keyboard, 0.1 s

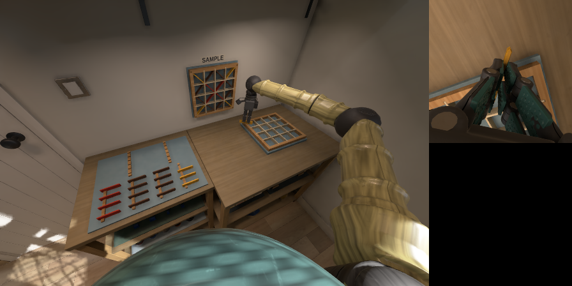R 212 555 784, -2 100 -5, 27 5 96, 5. Base. Camera 1460, 0 70 71, 100 0 0

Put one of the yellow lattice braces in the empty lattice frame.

> d17 f4 w13 e2 x5
